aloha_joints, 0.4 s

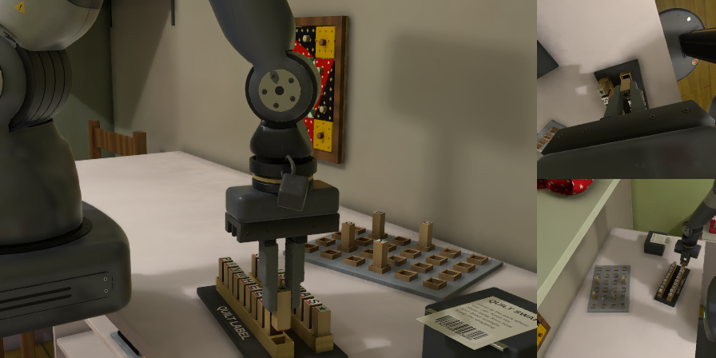R joints 40 36 120 1 24 -120, 288 -192 80, 0 1 -100, -98 19 0, 15. Torso joints 580. Base. Camera -77 -730 351, 53 82 -21, 84 -54 1
[0.706, 0.627, 2.096, 0.014, 0.422, -2.101, 0.14, 0.580, 0.000, 0.000, 0.000]

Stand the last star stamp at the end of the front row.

[0.706, 0.698, 2.092, 0.017, 0.355, -2.104, 0.00, 0.580, 0.000, 0.000, 0.000]
